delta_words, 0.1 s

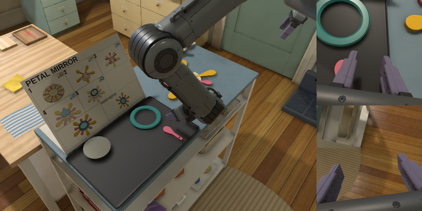R 641 677 1213, -36 93 8, 30 3 95, 94. L 68 754 703, -38 79 48, 78 -1 63, 42. Base. Camera 813, 0 71 71, 100 0 0

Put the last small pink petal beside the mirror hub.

R right 0 L left 16 down 2 near 34 ccw 6 tipleft 1 B500500500
